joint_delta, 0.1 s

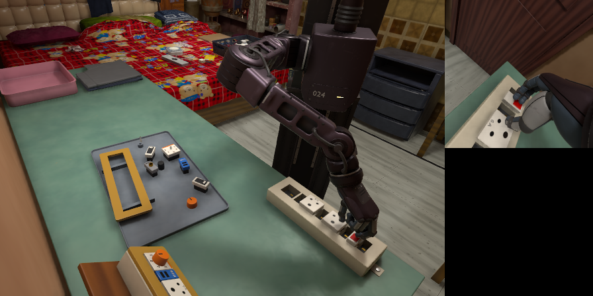R joints 98 18 -114 98 75 -38 34, 493 76 71, -3 -5 -100, 57 82 -5, 31, tips 13 17 104, 20 60 105, 5 61 105, -9 34 55, -18 33 50. Torso joints 586. Base. Camera 976 -115 568, -79 -20 -58, -27 96 4

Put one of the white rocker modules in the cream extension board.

R501502500501501500498509t500494500i500508500m500506500r500500500l500500500 B500500500
